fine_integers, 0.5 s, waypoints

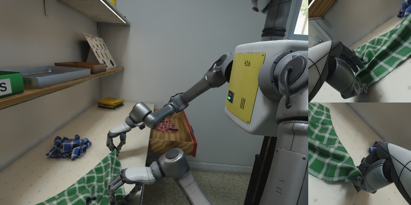R 600 -126 852, 6 2 -100, 95 29 6, 0, tips 18 46 133, 25 57 136, 6 56 135, -11 51 131. L 515 115 826, 42 9 -90, -88 -20 -43, 36, tips 15 -27 134, 24 -79 135, 6 -79 136, -11 -80 132. Base. Camera 402 613 1313, 3 -96 -26, -100 -5 7
60005,-12568,85226,18480,24972,736,0,1785,4569,13286,2503,5716,13556,551,5611,13469,-1123,5143,13125,51509,11487,82594,-21657,17261,-3900,3636,1468,-2663,13362,2446,-7925,13504,603,-7915,13553,-1122,-7961,13164,0,0,0

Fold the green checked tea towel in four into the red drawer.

60012,-12557,85234,18479,24971,739,0,2185,7841,11545,2010,3445,12435,522,4623,12932,-1122,5112,13114,50890,11353,82338,-21714,17301,-3831,5214,1253,-1128,13468,2443,-7932,13501,617,-7901,13492,-1115,-7925,13158,17,16,-1
